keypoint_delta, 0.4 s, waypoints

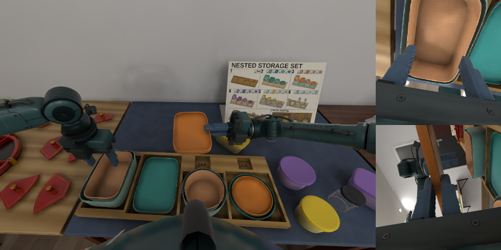R 64 347 347, -100 0 -4, 0 100 0, 10. L -254 393 258, 0 100 1, 100 0 -4, 62. Base. Head 3 43. Camera 517, 0 68 73, 100 0 0

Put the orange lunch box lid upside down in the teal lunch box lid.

R396505477500510500500490500 L511427503500500498500500497 B500500500 E499500
